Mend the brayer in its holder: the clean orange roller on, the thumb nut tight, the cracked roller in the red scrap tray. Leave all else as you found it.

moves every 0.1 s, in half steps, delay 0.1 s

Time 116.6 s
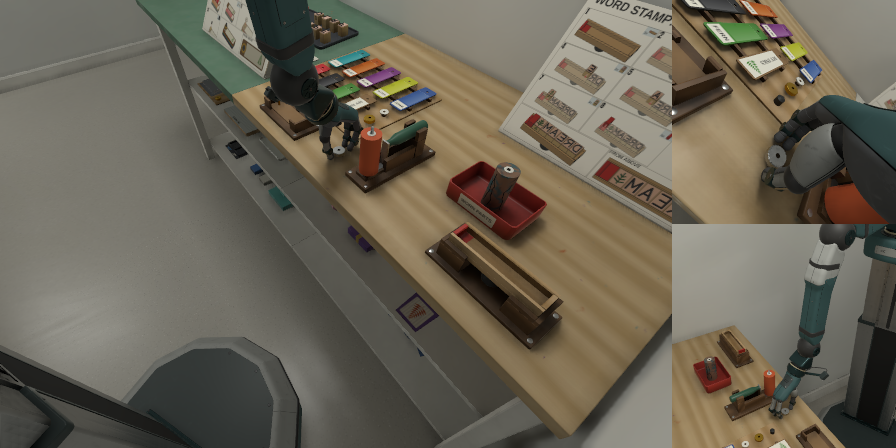C551 R500621402499600500573501569036t515522624i524572626m506572626e467482365

Rt500505501
Rt500505500i500494500m500494500
Rt500506500i500494500m500494500
Rt500506500i500494500m500494500
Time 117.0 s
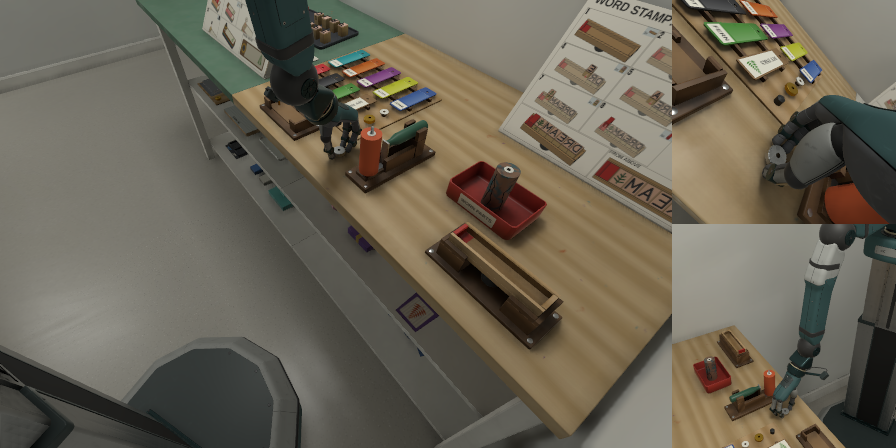C551 R500621402499600500573501569025t515526625i524566626m506566626e467482365

Rt500501500i500496500m500497500
Rt500507498i500497499m500497498
Rt501513496i499495498m500495497
Rt502518494i499493497m500493496
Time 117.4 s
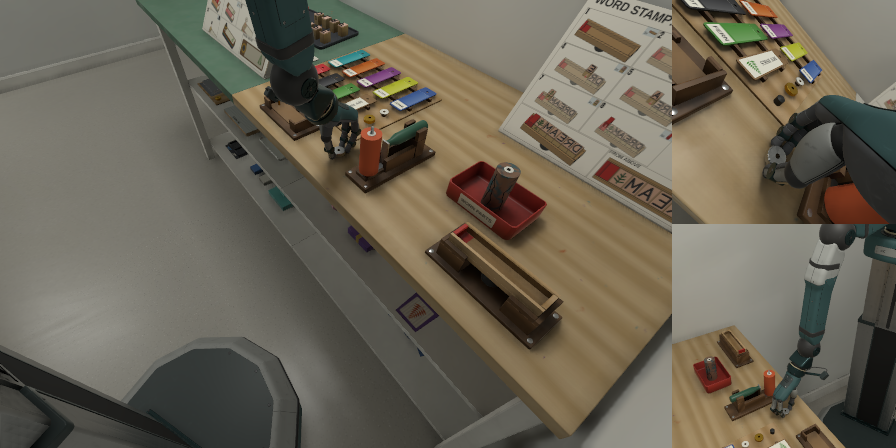C551 R500620402499600500573501569022t515527625i524564626m506564626e467482365

hold
Rt501517495i498491497m499491497
hold
hold
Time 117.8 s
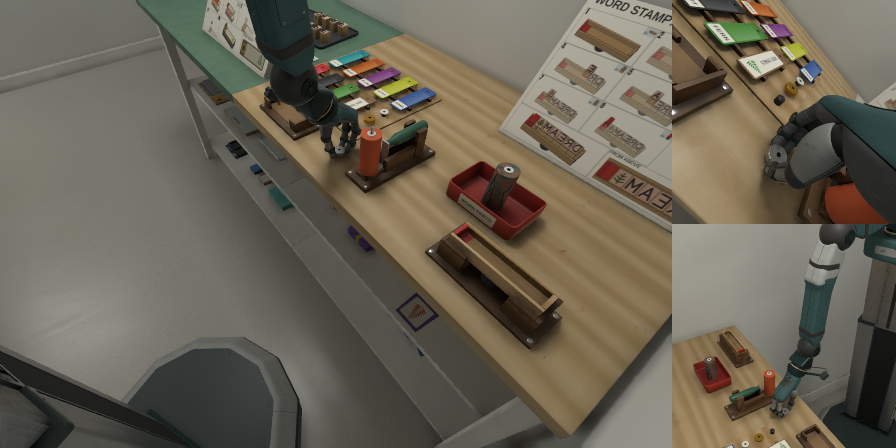C551 R500621402499600500573501569020t515529624i524564625m506564625e467482365

R500482498
R500462498
R500438500
R500422502
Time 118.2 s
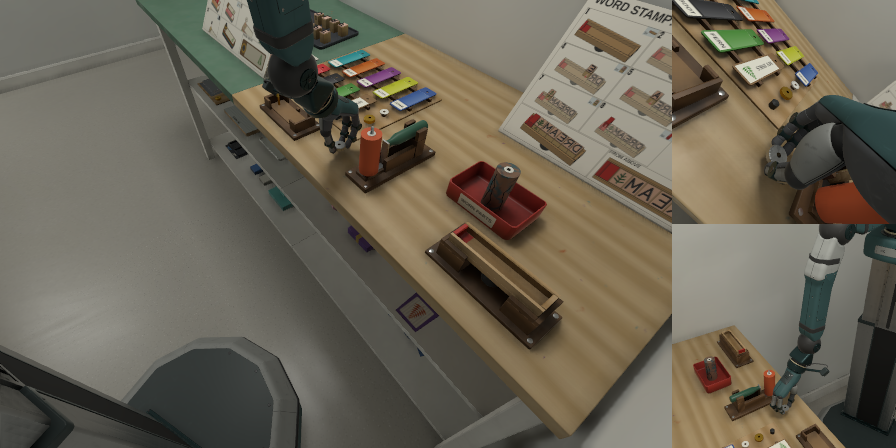C551 R500615401499600500573500569020t515529624i524564625m506563625e467478365

R500406502500500500500
R502398498
R511396487500504500500
R524406469500508500500
